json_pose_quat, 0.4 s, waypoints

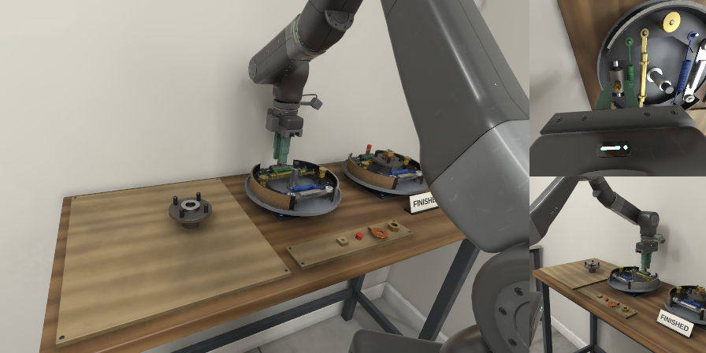R 627 286 79, 0 0 -100, -82 -57 0, 20. Base. Camera -142 242 386, 90 9 -43, 15 -99 9
{"arm": {"position": [0.627, 0.286, 0.079], "rotation": [0.001, 0.886, -0.464, 0.002], "gripper": 0.020}, "base": [0.000, 0.000, 0.000]}

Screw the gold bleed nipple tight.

{"arm": {"position": [0.627, 0.285, 0.080], "rotation": [0.001, 0.998, -0.061, 0.002]}, "base": [0.000, 0.000, -0.001]}
